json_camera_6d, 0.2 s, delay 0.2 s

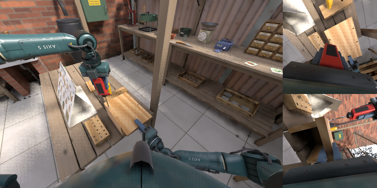R -24 158 560, -63 -54 56, 0 -72 -69, 18. L -196 -37 503, 0 72 70, 100 0 0, 42. Base. Head 0 44. Camera 633, 0 -72 -69
{"right": {"position": [-0.024, 0.158, 0.560], "rotation": [-0.775, 0.439, -0.454, -0.002, -0.721, -0.693], "gripper": 0.018}, "left": {"position": [-0.196, -0.037, 0.503], "rotation": [0.002, -0.697, 0.717, 1.000, -0.002, -0.004], "gripper": 0.042}, "base": [0.000, 0.000, 0.000], "head": [0.000, 0.768]}

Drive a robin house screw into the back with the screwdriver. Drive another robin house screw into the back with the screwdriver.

{"right": {"position": [-0.024, 0.158, 0.561], "rotation": [-0.776, 0.439, -0.453, -0.007, -0.724, -0.690], "gripper": 0.000}, "left": {"position": [-0.195, -0.039, 0.506], "rotation": [0.004, -0.691, 0.723, 1.000, -0.004, -0.009], "gripper": 0.032}, "base": [0.000, 0.000, 0.000], "head": [0.000, 0.768]}
